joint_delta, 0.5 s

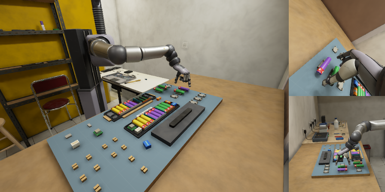R joints 84 56 93 93 -130 -81 80, 583 -273 72, -1 0 -100, 77 -64 0, 53, tips 13 -5 104, 13 84 106, 5 37 62, -8 34 56. Torso joints 755. Base. Camera 420 -1004 350, -8 90 -44, 100 7 -4

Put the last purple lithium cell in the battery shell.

R501469494465496509501500i500500500m500500499r500500500 B500500500
